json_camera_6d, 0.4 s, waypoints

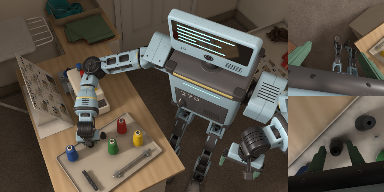R -283 245 1576, -5 44 90, 99 -11 11, 48. L 343 267 1093, -2 61 79, -90 -36 25, 110. Base. Camera 1430, 1 -61 -79
{"right": {"position": [-0.283, 0.245, 1.576], "rotation": [-0.151, -0.890, 0.431, 0.987, -0.114, 0.110], "gripper": 0.048}, "left": {"position": [0.343, 0.267, 1.093], "rotation": [-0.435, 0.706, -0.559, -0.900, -0.356, 0.250], "gripper": 0.110}, "base": [0.000, 0.000, 0.000]}

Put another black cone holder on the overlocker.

{"right": {"position": [-0.283, 0.245, 1.576], "rotation": [-0.151, -0.889, 0.432, 0.987, -0.114, 0.111], "gripper": 0.042}, "left": {"position": [0.343, 0.267, 1.093], "rotation": [-0.435, 0.706, -0.559, -0.900, -0.356, 0.250], "gripper": 0.110}, "base": [0.000, 0.000, 0.000]}
